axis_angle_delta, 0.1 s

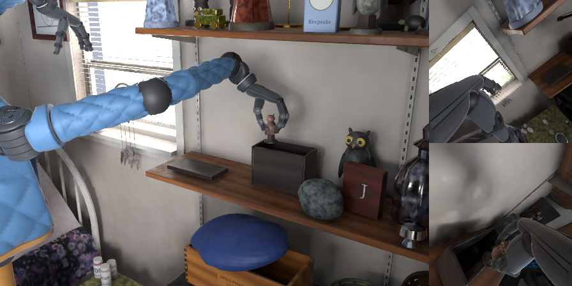R 610 -603 202, -3 -13 -99, 45 -89 11, 27, tips 16 24 123, 25 66 125, 6 68 125, -14 61 121. L 366 -14 422, 0 0 -100, -100 0 0, 96, tips 17 13 122, 29 -106 123, 6 -107 125, -18 -107 121. Camera -473 -1193 563, 76 57 -32, 59 -81 -2

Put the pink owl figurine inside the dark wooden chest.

right position: 1.7 -1.1 -0.4; rotation: -0.99 -0.14 -0.02 1.0; gripper: 1.2; thumb: 0.2 1.3 -0.2; index: -0.1 -0.8 -0.2; middle: 0.0 -0.4 -0.1; ring: 0.0 0.1 0.0
left position: 0.0 0.0 0.0; rotation: -0.93 -0.34 0.12 0.1
